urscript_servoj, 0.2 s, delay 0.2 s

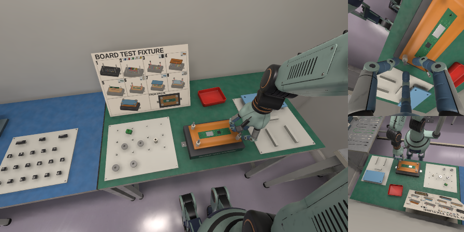R joints 21 -4 132 7 42 -26, 277 -108 132, -1 2 -100, 100 0 -1, 33, tips 0 -25 147, 21 12 147, -21 12 147. Torso joints 165. Base. Head -10 56. Camera 50 197 643, 55 -10 -83, -17 -98 0
servoj([0.3742, -0.0693, 2.3108, 0.1251, 0.7363, -0.4619])
rq_move(195)
set_thumb([0.000, -0.025, 0.147])
set_index([0.021, 0.012, 0.147])
set_middle([-0.021, 0.012, 0.147])
set_torso([0.165])
set_base([0.000, 0.000, 0.0000])
set_head([-0.1745, 0.9761])

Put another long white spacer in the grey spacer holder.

servoj([0.3667, 0.0207, 2.3509, 0.1245, 0.6041, -0.4639])
set_index([0.022, 0.013, 0.146])
